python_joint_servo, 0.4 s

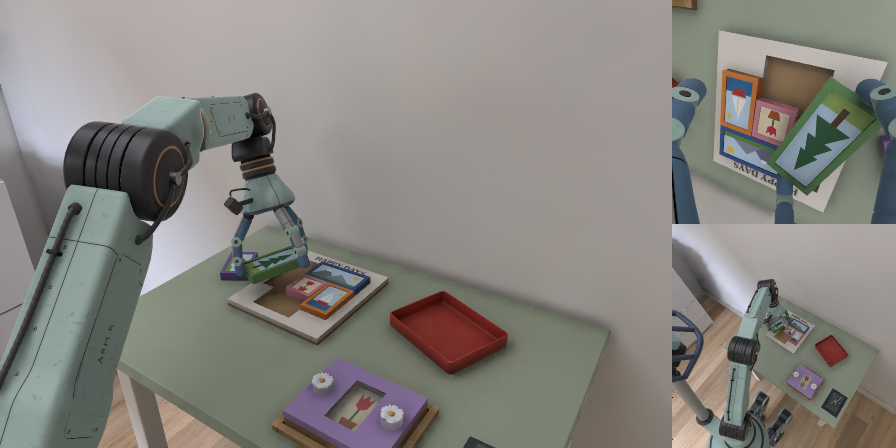R joints -23 25 64 -21 94 -44, 518 120 79, -14 -35 -92, 34 86 -38, 131, tips 0 -80 147, 67 36 146, -56 33 146. Torso joints 31. Base. Camera -83 -428 534, 73 52 -44, 57 -82 -4
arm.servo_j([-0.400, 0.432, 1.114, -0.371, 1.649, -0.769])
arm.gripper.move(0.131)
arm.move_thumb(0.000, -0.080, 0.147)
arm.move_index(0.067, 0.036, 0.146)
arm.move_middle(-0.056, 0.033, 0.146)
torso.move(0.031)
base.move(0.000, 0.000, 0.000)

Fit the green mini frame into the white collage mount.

arm.servo_j([-0.384, 0.479, 1.063, -0.450, 1.534, -1.099])
arm.gripper.move(0.116)
arm.move_index(0.059, 0.034, 0.147)
arm.move_middle(-0.046, 0.032, 0.147)
